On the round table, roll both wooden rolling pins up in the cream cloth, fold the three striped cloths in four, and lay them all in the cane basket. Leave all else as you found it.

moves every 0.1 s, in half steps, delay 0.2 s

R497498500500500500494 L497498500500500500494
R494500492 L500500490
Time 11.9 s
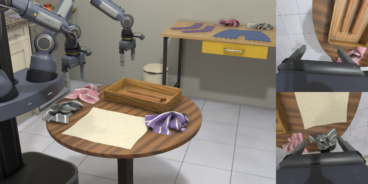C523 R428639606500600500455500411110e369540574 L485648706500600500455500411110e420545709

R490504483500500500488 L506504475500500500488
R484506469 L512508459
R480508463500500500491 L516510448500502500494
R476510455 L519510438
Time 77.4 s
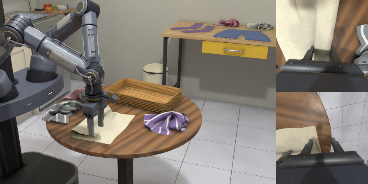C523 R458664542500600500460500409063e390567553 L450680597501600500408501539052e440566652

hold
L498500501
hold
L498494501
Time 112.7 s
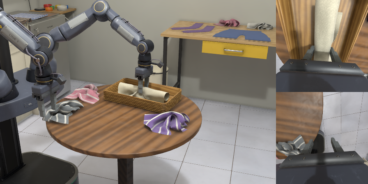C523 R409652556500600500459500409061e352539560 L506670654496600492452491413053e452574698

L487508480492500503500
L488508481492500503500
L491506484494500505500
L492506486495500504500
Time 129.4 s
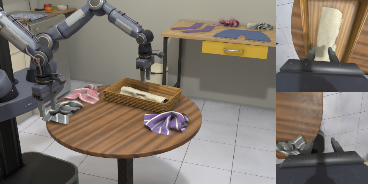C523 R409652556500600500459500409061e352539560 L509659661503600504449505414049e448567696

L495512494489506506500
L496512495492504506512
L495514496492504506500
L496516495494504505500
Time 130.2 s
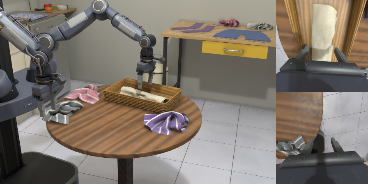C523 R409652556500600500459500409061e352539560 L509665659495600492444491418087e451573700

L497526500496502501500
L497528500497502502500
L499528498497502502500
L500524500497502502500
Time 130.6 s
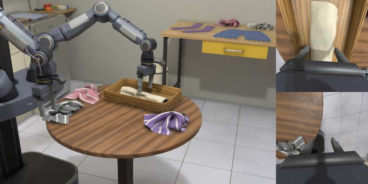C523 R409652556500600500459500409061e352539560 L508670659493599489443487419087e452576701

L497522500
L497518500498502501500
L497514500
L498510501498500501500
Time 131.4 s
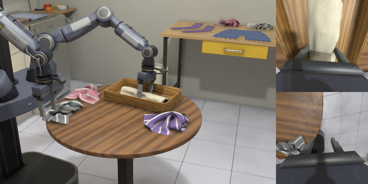C523 R409652556500600500459500409061e352539560 L508678658490598486442483420087e455582701

L500500503
L502500506
L502502506
L502502506499500498495
L502502506
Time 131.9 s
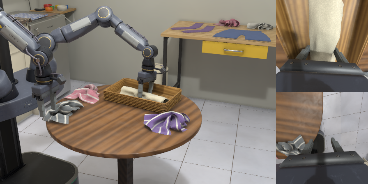C523 R409652556500600500459500409061e352539560 L509678659490599486442483420082e455582701

L502502506500500500495
hold
L501500502500500500495
hold
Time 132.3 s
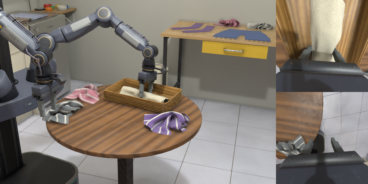C523 R409652556500600500459500409061e352539560 L509679660490599486442483420071e455582702

hold
L497500500500500500495
hold
L497498500500500500495
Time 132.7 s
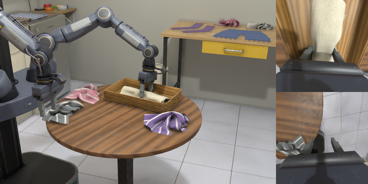C523 R409652556500600500459500409061e352539560 L509679660490599486442483420061e455583702

hold
L497498500500500500495
hold
L499498498500500500495
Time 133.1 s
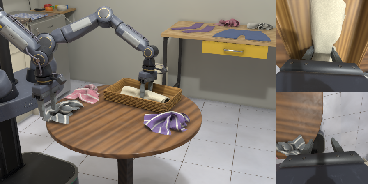C523 R409652556500600500459500409061e352539560 L509679660490599486442483420053e455583702

hold
L498498501500500500495
L498498501
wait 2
L497494500
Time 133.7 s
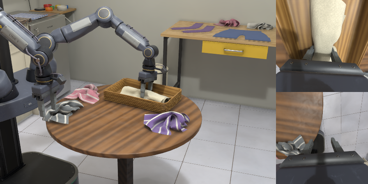C523 R409652556500600500459500409061e352539560 L509679660490598486442483420053e455583702

L498490501
L498484501502498499500
L498480501503496498495
L498478501
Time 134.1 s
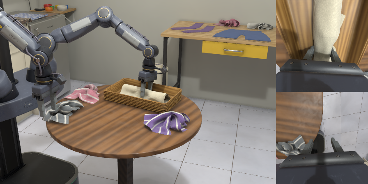C523 R409652556500600500459500409061e352539560 L509678660490598486442483420051e455582702

L498478501502496499495
L500480503502496499495
L498482501502496499495
L498486501502496499495
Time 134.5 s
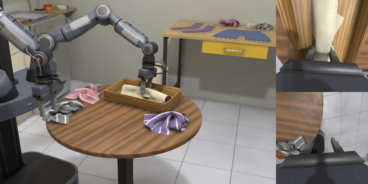C523 R409652556500600500459500409061e352539560 L509674660491599488445485418042e454579701

L498490501502498499495
L498494501502500499495
L497496500500500500495
L497498500499500498495
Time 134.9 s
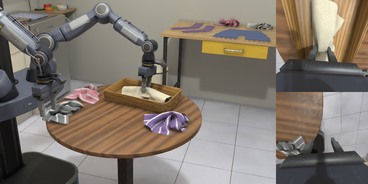C523 R409652556500600500459500409061e352539560 L510672661492599489446486417032e453577701

L497498500499500498495
L498498501500500500495
L500498500500500500495
L499498498500500500495
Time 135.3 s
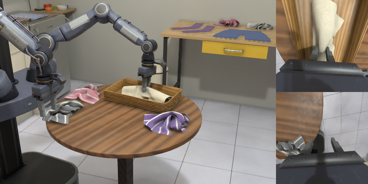C523 R409652556500600500459500409061e352539560 L509671661493599488446486417022e453577701

L497498500500500500495
L497498500500500500495
L497498500500500500495
L497498500500500500497
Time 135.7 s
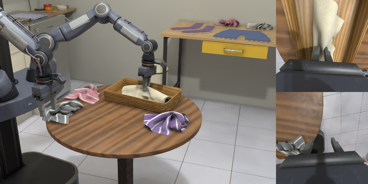C523 R409652556500600500459500409061e352539560 L509671661492599488446486417012e453577701

L497498500500500500497
hold
L497498500500500500497
hold
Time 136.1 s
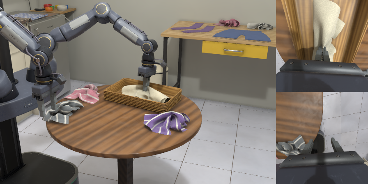C523 R409652556500600500459500409061e352539560 L509671661492599488446486417003e453577701

hold
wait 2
L500498500500500500510
hold
hold
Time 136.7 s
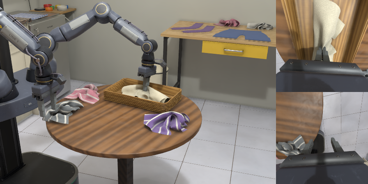C523 R409652556500600500459500409061e352539560 L509671661492599488446486417002e453577701

L497498500
hold
hold
L498498501500500500512
hold
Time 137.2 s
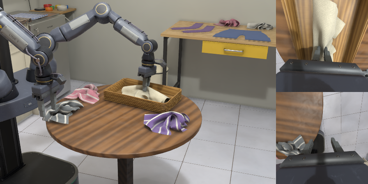C523 R409652556500600500459500409061e352539560 L509671660492599488446486417012e453577701

hold
hold
L497498500499500498512
hold
hold
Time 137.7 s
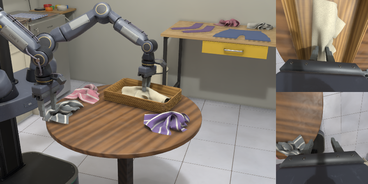C523 R409652556500600500459500409061e352539560 L509671661492599488446486417024e453577701

hold
L500498500502500499512
hold
L497498500500500500500
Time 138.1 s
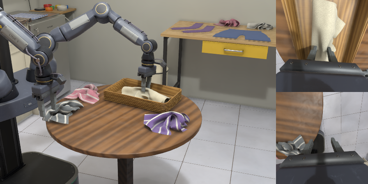C523 R409652556500600500459500409061e352539560 L509671661492599488446486417036e453577701

hold
L497498500500500500513
hold
hold
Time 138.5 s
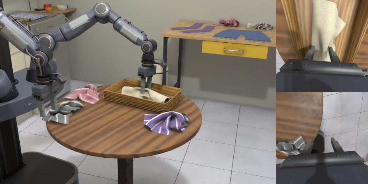C523 R409652556500600500459500409061e352539560 L509671661493599488446486417048e453577701

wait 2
L497492500
L496486498502500499500
L495478496503500498500
L493472498505500496500e493486498
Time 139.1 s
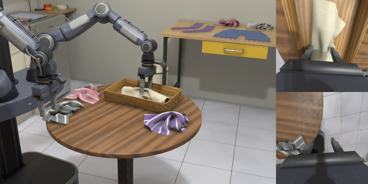C523 R409652556500600500459500409061e352539560 L509671661493599488446486417061e453577701

L493466498506500495500e490482497
L492462496506500495500
L491460494508500497500
L492460496508500497500
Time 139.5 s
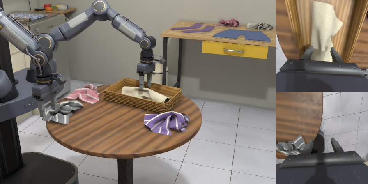C523 R409652556500600500459500409061e351539560 L508666660495600492446490417061e451573701

L492462496506500495500
L492462496505500496500
L492464496505500496500
L493470498505500496500
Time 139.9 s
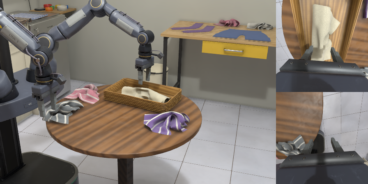C523 R409652556500600500459500409061e351539560 L507658659498600496446496416061e448567699

L495478496
L496484498502500499500
hold
hold
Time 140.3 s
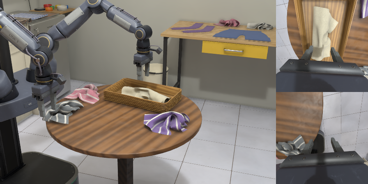C523 R409652556500600500459500409061e351539560 L506652658500600499445499416061e445564698

hold
hold
L498506501500500500503
L499516506498500501507
L499524508498502501500
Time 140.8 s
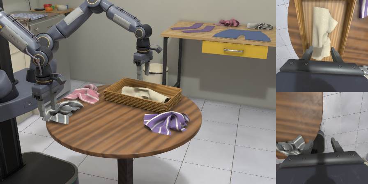C523 R409652556500600500459500409061e351539560 L506651658500600500445500416061e445563698

L500528510497502502510
L500532510497502502500
L501534512497502502504
L500534510
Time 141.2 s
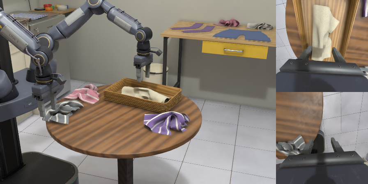C523 R409652556500600500459500409061e351539560 L506656659499600499445498417071e446565699

L500534507498502501503
L499534506497502500500
L499532506
L498528504498500501500
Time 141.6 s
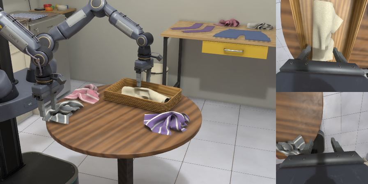C523 R409652556500600500459500409061e351539560 L507663661497600497444496417078e448569700

L500526500
L500526500
L497524500
L497524500
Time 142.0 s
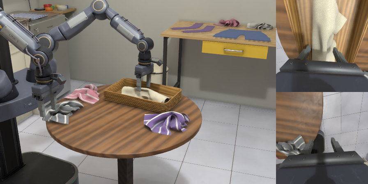C523 R409652556500600500459500409061e351539560 L507670662497600496443494418078e451572700

L497522500
L498520501
L498516501
L498514501e508514504
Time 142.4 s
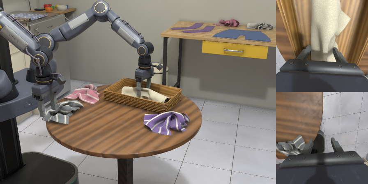C523 R409652556500600500459500409061e351539560 L507675662497600496443494418078e452575700

L500512500
L500510500
L499508498
L497506500
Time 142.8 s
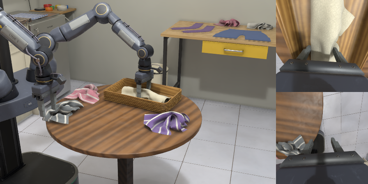C523 R409652556500600500459500409061e352539560 L507679662497600496443494418078e453577700

L497506500
hold
hold
hold
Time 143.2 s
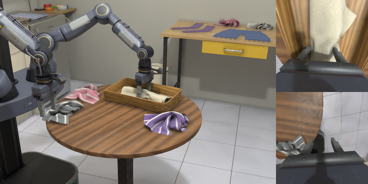C523 R409652556500600500459500409061e352539560 L507680662497600496443495418078e454578700

L497506500498500501495
hold
hold
hold
hold
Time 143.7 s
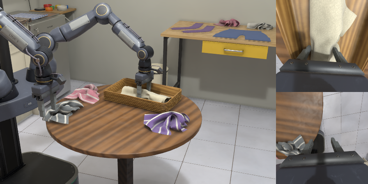C523 R409652556500600500459500409061e352539560 L507680662497600496444495417078e454578700

hold
L494506499498500501496
hold
hold
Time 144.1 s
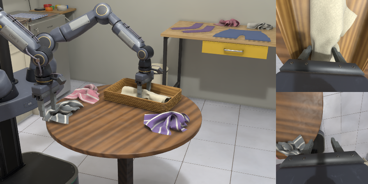C523 R409652556500600500459500409061e352539560 L507680662497600497444496417069e454578700

hold
L496506501498500501496
hold
hold
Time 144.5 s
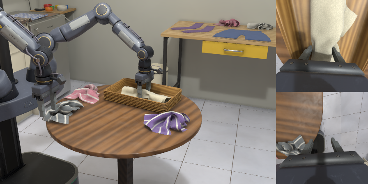C523 R409652556500600500459500409061e352539560 L507680662498600497444496417065e454578700

hold
L496504501497500502496
hold
L497504500
hold
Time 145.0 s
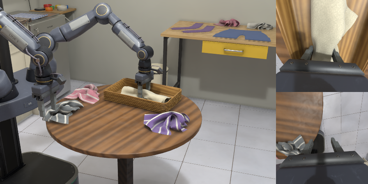C523 R409652556500600500459500409061e352539560 L507680662497600496444496418061e454578700

L497504500500500500495
hold
hold
hold
